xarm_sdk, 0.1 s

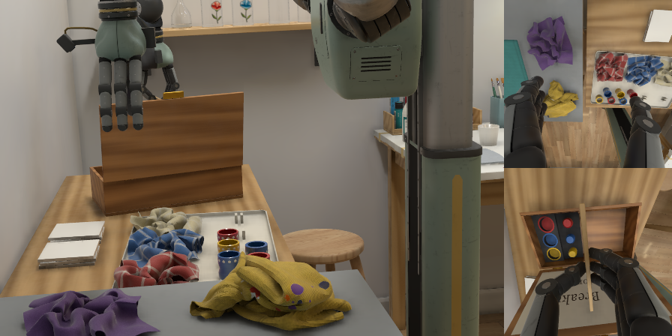R 496 -356 251, -6 -3 -100, -95 -31 6, 0, tips 0 -10 144, 23 8 146, 0 8 146, -23 8 146. L 494 381 331, -1 0 -100, 0 -100 0, 126, tips 0 76 145, 23 -74 147, 0 -74 147, -23 -74 147. Base. Camera 350 1644 511, -4 -98 -22, -100 5 -5
right.set_servo_cartesian([495.7, -356.0, 251.3, 176.4, -0.5, -72.1])
right.set_gripper_position(2)
right.move_thumb(0.0, -9.9, 144.3)
right.move_index(23.0, 8.1, 146.3)
right.move_middle(0.0, 8.1, 146.3)
right.move_ring(-23.0, 8.0, 146.4)
left.set_servo_cartesian([494.4, 380.9, 331.1, -179.9, 0.6, 0.0])
left.set_gripper_position(850)
left.move_thumb(0.0, 75.7, 144.9)
left.move_index(23.0, -74.0, 146.6)
left.move_middle(0.0, -74.0, 146.6)
left.move_ring(-23.0, -74.0, 146.6)
base.move(0.0, 0.0, 0.0)

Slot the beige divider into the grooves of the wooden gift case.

right.set_servo_cartesian([496.3, -356.8, 218.5, 176.6, -0.4, -72.1])
right.set_gripper_position(0)
right.move_thumb(0.0, 9.1, 135.0)
right.move_index(23.0, -2.1, 141.6)
right.move_middle(0.0, -2.1, 141.6)
right.move_ring(-23.0, -3.0, 141.4)
left.set_servo_cartesian([494.9, 380.6, 331.1, -180.0, 0.6, 0.0])
